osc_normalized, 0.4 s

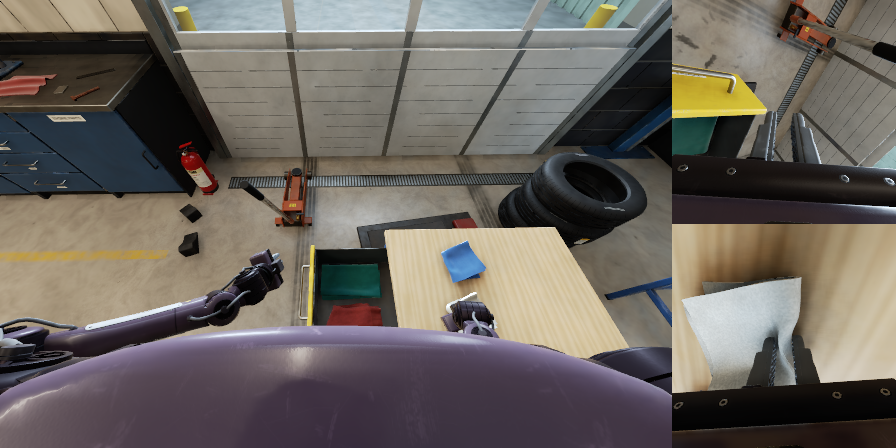R 246 -398 821, 9 -30 -95, -27 91 -31, 17. L 421 197 914, 67 -6 -74, 70 37 61, 15. Base. Head 0 58. Camera 121 2 1619, 53 0 -85, 0 -100 0

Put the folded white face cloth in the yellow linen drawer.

[0.017, -0.045, 0.000, -0.001, 0.006, -0.001, 0.90, 0.000, 0.000, 0.000, 0.000, 0.000, 0.000, 0.73, 0.000, 0.000, 0.000, 0.000, 0.000]
